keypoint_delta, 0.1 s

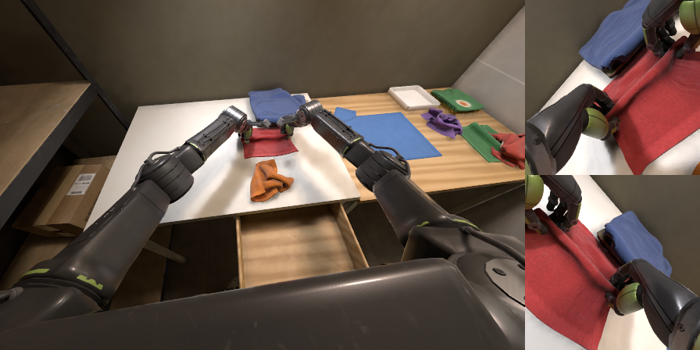R 108 558 604, 0 100 1, -39 0 92, 13, tips 16 37 122, 21 63 124, 4 67 124, -12 64 121, -27 66 110. L -64 558 577, 0 100 0, -11 0 -99, 12, tips 16 -38 121, 20 -64 124, 4 -67 124, -12 -64 122, -28 -67 110. Base. Head -8 55. Camera 1374, 0 82 57, 100 0 0

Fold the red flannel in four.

R501503500496499507503499490t500506498i500496498m500496500r500498500l500498500 L499502500501499509499499490t500494498i500505499m500504500r500502500l500502500
